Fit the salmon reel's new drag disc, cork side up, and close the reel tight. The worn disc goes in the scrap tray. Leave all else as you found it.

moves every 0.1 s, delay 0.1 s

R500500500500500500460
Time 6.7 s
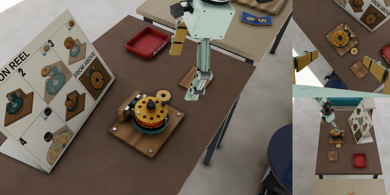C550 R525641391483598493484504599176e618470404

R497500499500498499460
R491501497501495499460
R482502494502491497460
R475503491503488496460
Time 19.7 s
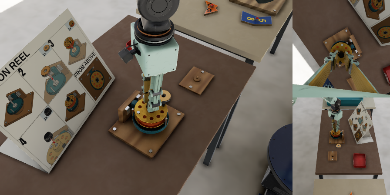C550 R503659382500600500468500595025e592497396

R500499500500463500500
R500499500500458500500
R500499501500458500500
R500499501500459500500
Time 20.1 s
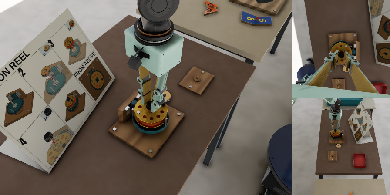C550 R503659382500600500424500565025e592497396

R500499501501459500500
R500499500501459500500
R500499500500459500500
R500499500500459500500
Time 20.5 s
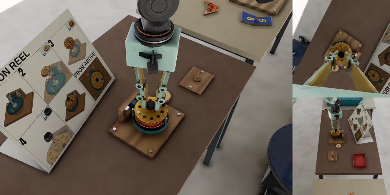C550 R503659382500600500401500510025e592497396

R499499501501458500500
R499498501501458500500
R499498501500459500500
R499498500500459500500
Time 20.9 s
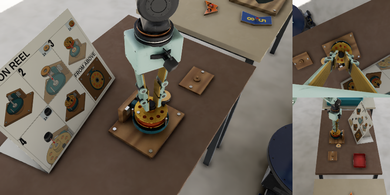C550 R504659382500600500413500451025e592497396

R499498500501459501500
R499498500500459501500
R499498501500459500500
R499498501500458500500
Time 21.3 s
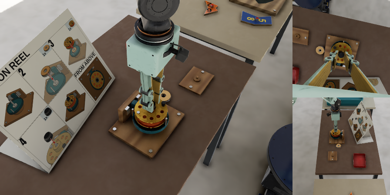C550 R504659382500600500455500410025e592497396

R499498500500458501500
R499498500501459501500
R499498500500459500500
R499497500500459501500
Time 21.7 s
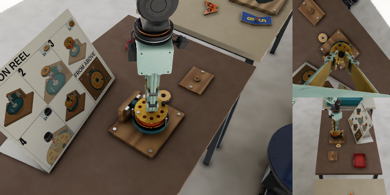C550 R504659382500600500515500401025e592497396

R499497500500459501500
R499497500501459501500
R499497500500458500500
R499497500500458501500
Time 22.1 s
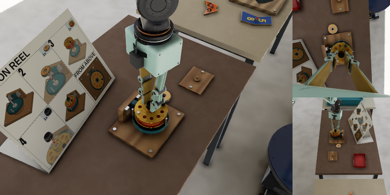C550 R504659382500600500569500427025e592497396

R499497500500459500500
R499497500501459501500
R499497500500459501500
R500497500500459501500
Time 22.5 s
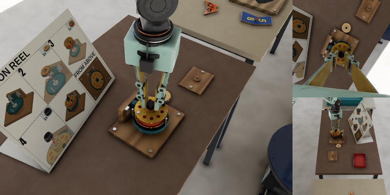C550 R504659383500600500599500487025e592497396

R499497500500459500500
R500497500501458501500
R500497500500459500500
R500497500500459501500
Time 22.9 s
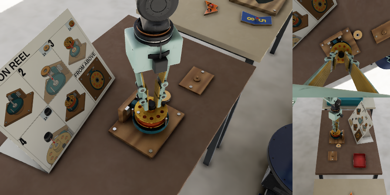C550 R503659382500600500589500546025e592497396

R500497500500459500500
R500497500500458501500
R500497500500459500500
R500497500500459500500
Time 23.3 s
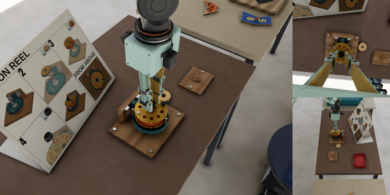C550 R503659382500600500553500585025e592497396

R500497500500459500500
R500497500500466501500
R500497500500482501500
hold
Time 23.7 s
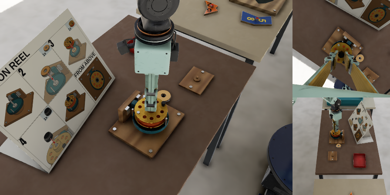C550 R503659382499600500504500600025e592497396

hold
R500497500500500500512
hold
hold
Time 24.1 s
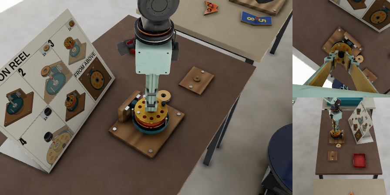C550 R503658382499600500502500600031e592497396

hold
R500502500500502500500
R500501500500516500500
R500500500500531500500
